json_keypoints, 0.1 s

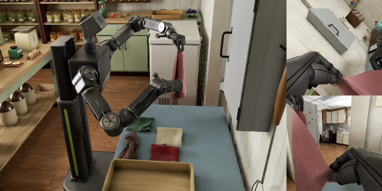R 545 -86 989, -2 74 -68, 92 28 28, 0, tips 13 34 105, 20 43 106, 5 41 105, -9 36 47, -18 35 43. L 563 67 1149, 34 -46 -82, -48 67 -57, 0, tips 13 -35 106, 22 -41 105, 4 -41 106, -8 -36 47, -18 -35 43. Base. Camera 561 -1469 1675, -13 87 -47, 99 13 -3
{"right": {"points": [546.9, -174.7, 1070.7, 535.4, -89.3, 986.6, 553.8, -83.7, 992.1], "thumb": [12.9, 34.0, 105.0], "index": [20.3, 43.5, 105.8], "middle": [4.6, 41.4, 105.5], "ring": [-8.6, 35.9, 46.7], "little": [-18.3, 35.4, 42.5]}, "left": {"points": [522.7, 122.2, 1247.4, 558.1, 74.1, 1142.9, 567.8, 60.8, 1154.2], "thumb": [12.7, -35.5, 105.7], "index": [21.6, -40.6, 105.1], "middle": [3.9, -41.0, 106.5], "ring": [-8.5, -36.3, 47.0], "little": [-18.3, -35.3, 42.9]}, "base": [0.0, 0.0, 0.000]}

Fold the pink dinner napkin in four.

{"right": {"points": [540.9, -183.7, 1085.5, 533.9, -103.8, 995.6, 551.7, -97.3, 1002.2], "thumb": [13.8, 47.6, 100.2], "index": [18.2, 36.8, 103.5], "middle": [4.4, 35.3, 102.4], "ring": [-8.7, 36.0, 46.6], "little": [-17.9, 35.0, 42.8]}, "left": {"points": [519.3, 123.1, 1241.5, 552.8, 75.4, 1136.1, 562.5, 61.5, 1147.5], "thumb": [13.7, -51.9, 100.2], "index": [18.2, -33.5, 102.4], "middle": [4.0, -32.3, 101.9], "ring": [-8.6, -36.2, 46.7], "little": [-17.9, -35.1, 43.2]}, "base": [0.1, 0.0, 0.000]}
